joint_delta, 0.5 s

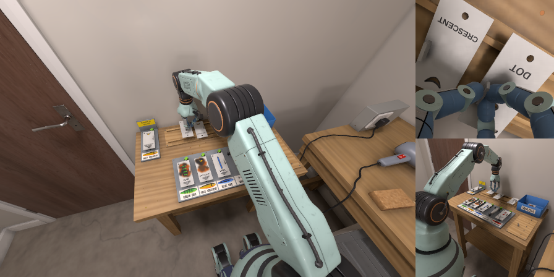R joints -11 48 55 -2 68 -78, 624 124 50, 0 0 -100, 1 100 0, 1, tips 0 -10 146, 6 5 145, -6 5 144. Torso joints 240. Base. Head -16 50. Camera 48 189 621, 62 -18 -77, -28 -96 0

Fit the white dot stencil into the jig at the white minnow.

R500494498501509500499t500512493i488492492m512492492 B500500500 E499499
